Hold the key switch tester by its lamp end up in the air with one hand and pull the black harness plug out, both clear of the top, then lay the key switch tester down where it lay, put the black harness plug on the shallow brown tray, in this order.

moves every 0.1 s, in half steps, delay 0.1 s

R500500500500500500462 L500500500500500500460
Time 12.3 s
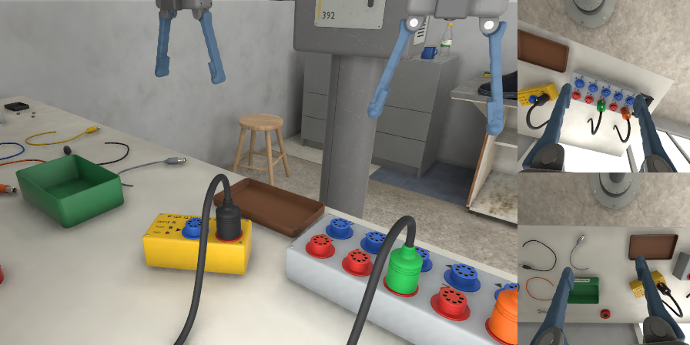C525 R466535438500600500588500452124e431483512 L556534366500600500588500453124e634486389

R501504484498488500500 L485502497501488506460
R502512459496468501500 L462504491503470516460
R502522426494442501500 L427508481509442529500
R503530396490418502500 L396510475516416540500
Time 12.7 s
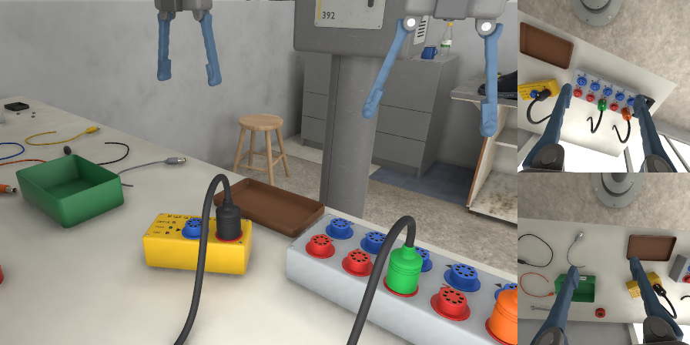C525 R467535434500600499592499461090e431484511 L553535365496600501592504461124e634487389

R505536373489400504500e557584412 L372510471525398548500
R506540358485388507500 L360512471534390553500
R506542350483382509500 L354512472543390555460
R506544346484380511500 L355514476551392555464
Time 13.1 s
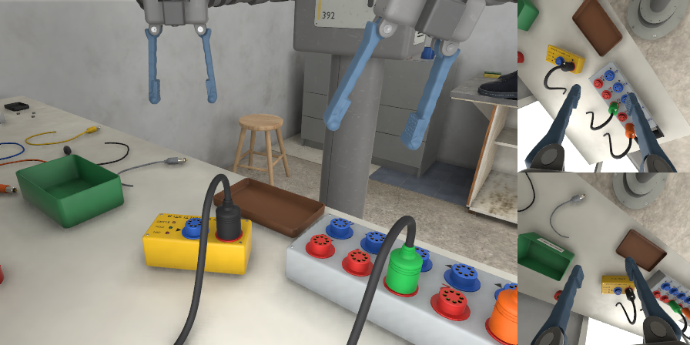C525 R467541414501600493599500514086e439495497 L533537361470595506594529516084e629491388

R506548350483380515500 L363522485561396554500
R505554355481382518500 L377540495568398550500
R505562367479384520500 L397564503576404547500
R504570381478388523500 L419588511581410544500
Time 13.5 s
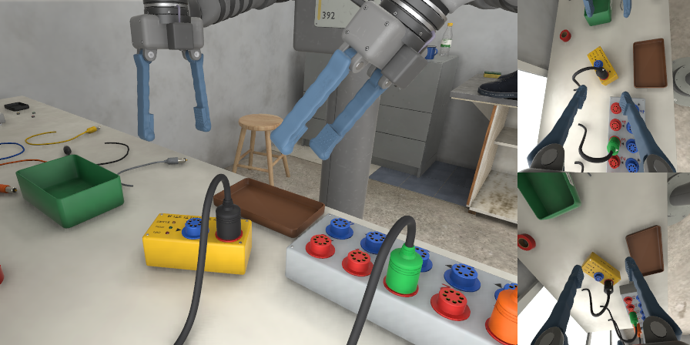C525 R468548391502599486569509571086e455506481 L511541360441580510559534573057e625499388

R503574408478402523500 L444596515576424539500
R501570439479422520500 L464588515565442531500
R500554465485446515500 L480564512545462522500
R499532484 L491538506525478514500
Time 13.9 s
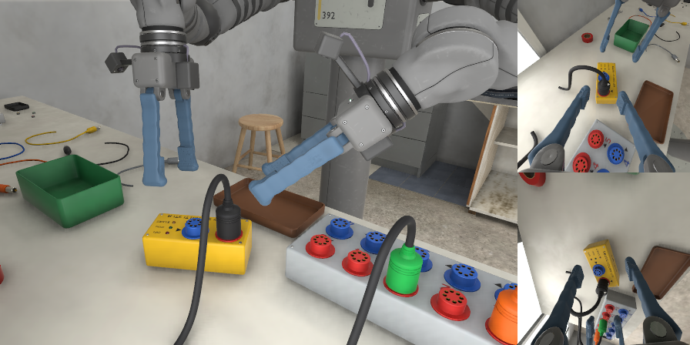C525 R469560377502597477524522595086e467510474 L502555362423563512520506598056e627512392

hold
hold
hold
hold
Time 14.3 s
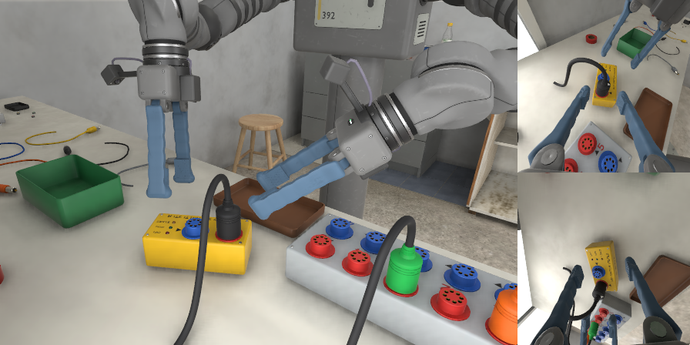C525 R469562375501597474514525596086e467513475 L502558362420559511513500599056e628517394

L496502501
L482512501
L466526504
L452536505
L444542506500498500500
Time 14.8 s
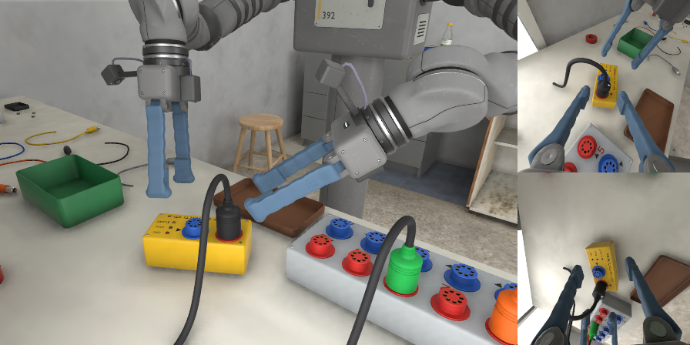C525 R469562375501597474514526596086e467513475 L499560362420559511513500599056e626518394

L444542504
L446540506
L452534505
L460528505
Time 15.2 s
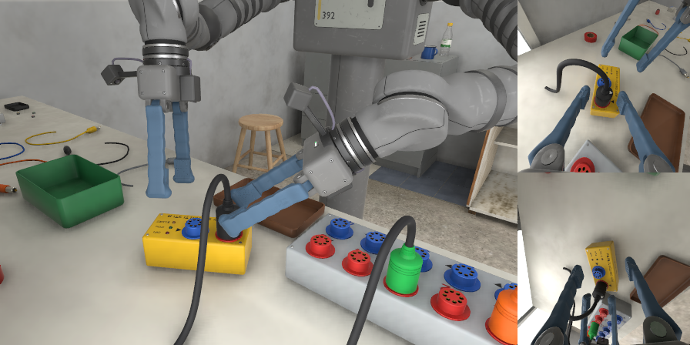C525 R469562375501597474514526596086e467513475 L491567363420559511513500599056e617522394

L474520503
hold
hold
L498502500500500500460
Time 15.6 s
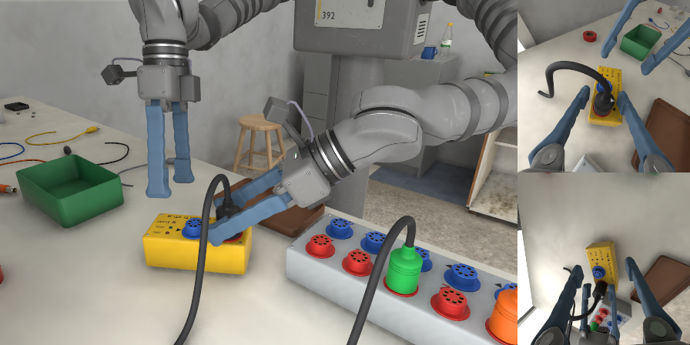C525 R469562375501597474514526596086e467513475 L486570364420559510513500599056e612524395

L498500500500500500460
L498500500500500500460
hold
hold
L500500500500500500460
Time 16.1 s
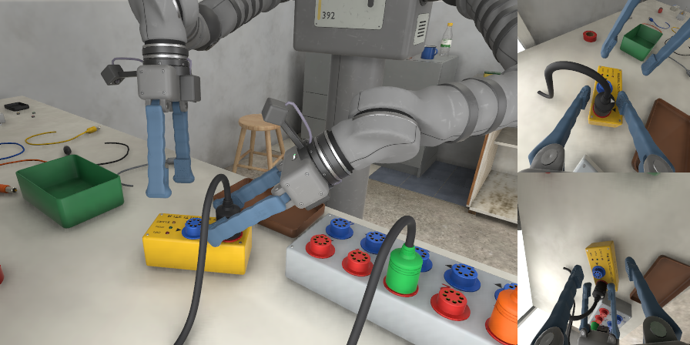C525 R469562375501597474514526596086e467513475 L485571364420559510513500599045e612524395

L502500498500500500490
L502500498500500500490
L502500498500500500490
hold
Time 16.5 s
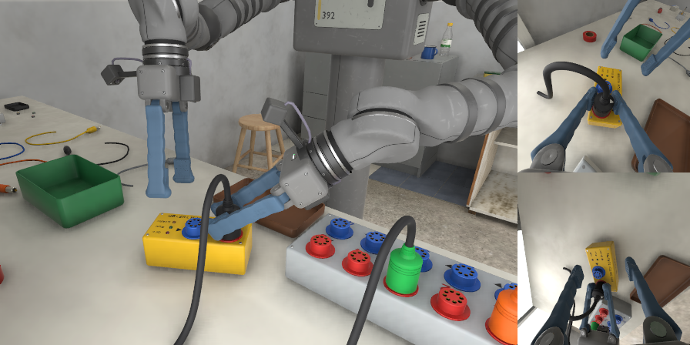C525 R468562375501597474514526596086e467513475 L485570364420558510513500599027e612524395

hold
hold
hold
hold
L501494504489500498500
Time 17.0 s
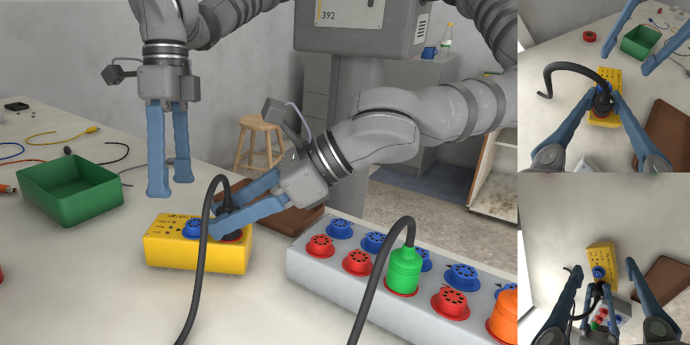C525 R469562375501597474514526596086e467513475 L485570364419558510513500599027e612524395

L500486510481500495500
L499482516471500495500
L500478520465500496500
L500482520467502498500
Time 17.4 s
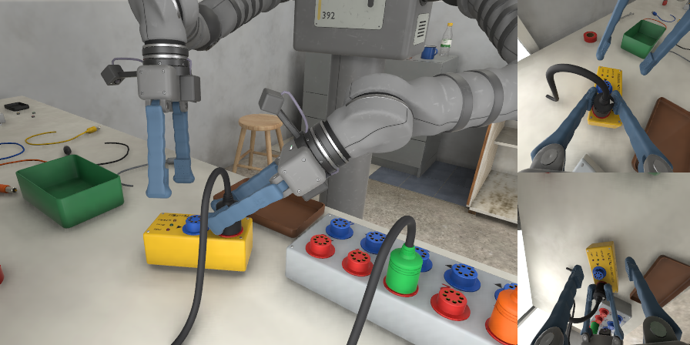C525 R469562375501597474514526596086e467513475 L485569366421561503512510599027e613522394

L499486518471502499500
L501488514482504501500
hold
hold
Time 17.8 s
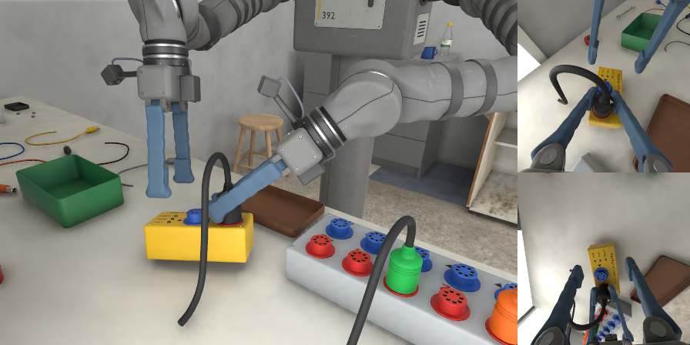C525 R469562375501597474514526596086e467513475 L485567368421561495513525596027e617520394

hold
hold
hold
hold
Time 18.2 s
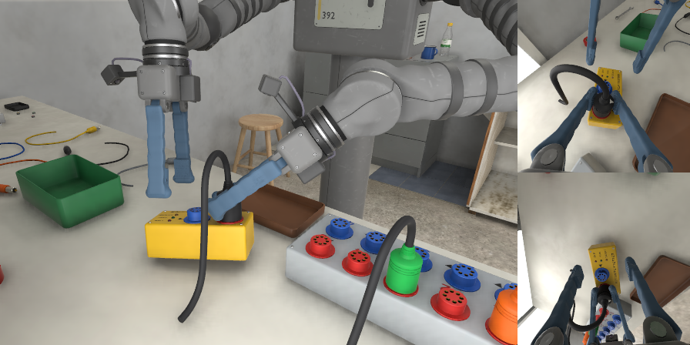C525 R469562375501597474514526596086e467513475 L485567369421561495514526596027e617520394

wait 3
R503522493499500496500
R504546487501500494500
R506568480503500493500
R508574478501500494500
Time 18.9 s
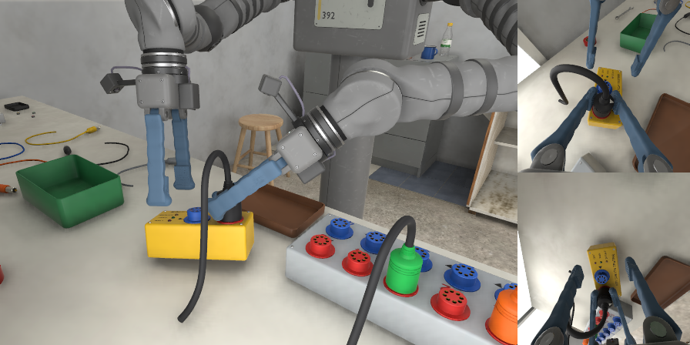C525 R469568374504597475515524596086e470514473 L485567369421561495514525596027e617520394

R506574478 L500498500498498500500
R505570481
R503564483
R502554487 L500500500500500500500
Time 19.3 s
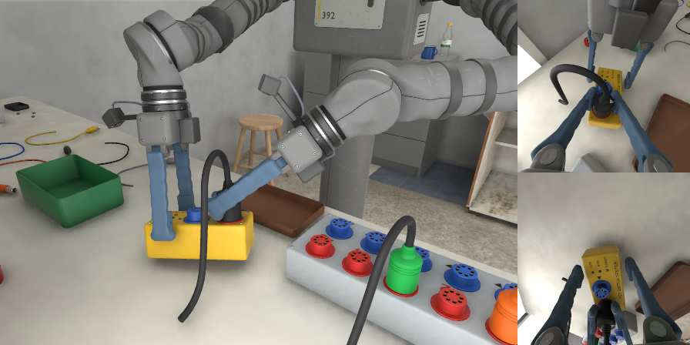C525 R470578371506597475515524596086e475514471 L485567369421561494513526596027e617520394

R502536491
hold
L500498500
R500502498500500502460
